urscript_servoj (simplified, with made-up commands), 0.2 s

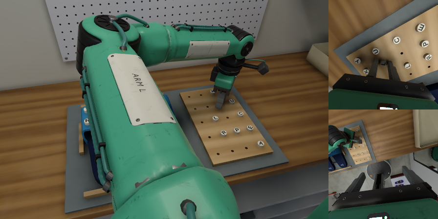R joints 124 42 -90 105 -59 105 -113, 489 -187 399, 0 0 -100, 0 -100 0, 110. L joints 91 15 -105 81 94 -76 -57, 633 21 36, 0 1 -100, -84 54 1, 28. Torso joints 596. Camera 75 304 565, 71 -13 -69, -15 -99 3
right: servoj([2.1604, 0.7413, -1.5753, 1.8366, -1.0379, 1.8240, -1.9769])
right: rq_move(0)
left: servoj([1.5951, 0.2668, -1.8408, 1.4164, 1.6321, -1.3189, -0.9996])
left: rq_move(190)
set_torso([0.596])

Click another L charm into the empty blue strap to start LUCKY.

left: servoj([1.5948, 0.2660, -1.8405, 1.4138, 1.6332, -1.3203, -1.0015])
left: rq_move(255)
